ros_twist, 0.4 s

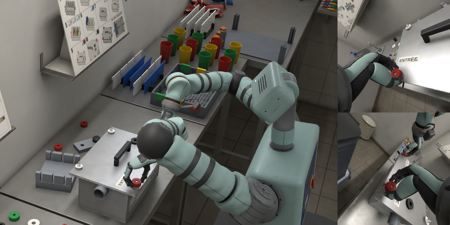R 434 -115 163, 0 0 -100, 5 100 0, 26, tips 12 20 105, 20 58 105, 5 58 105. L 435 113 162, 0 0 -100, -70 -71 0, 24, tips 15 -21 104, 21 -57 105, 5 -58 106. Base. Camera -36 1379 1256, 25 -81 -53, -93 -36 11

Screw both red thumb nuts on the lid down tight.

right_twist: {linear: {x: 0.000, y: -0.001, z: -0.001}, angular: {x: 0.00, y: -0.01, z: 1.12}}
right_gripper: {position: 0.034}
right_thumb: {thumb_x: 0.001, thumb_y: -0.010, thumb_z: 0.000}
right_index: {index_x: 0.000, index_y: 0.009, index_z: 0.001}
right_middle: {middle_x: 0.000, middle_y: 0.007, middle_z: 0.001}
left_twist: {linear: {x: 0.003, y: 0.001, z: -0.001}, angular: {x: -0.01, y: 0.00, z: 1.11}}
left_gripper: {position: 0.034}
left_thumb: {thumb_x: -0.002, thumb_y: 0.011, thumb_z: 0.000}
left_index: {index_x: 0.000, index_y: -0.015, index_z: 0.000}
left_middle: {middle_x: 0.000, middle_y: -0.012, middle_z: 0.000}
cmd_vel: {linear: {x: 0.000, y: 0.000}, angular: {z: 0.000}}
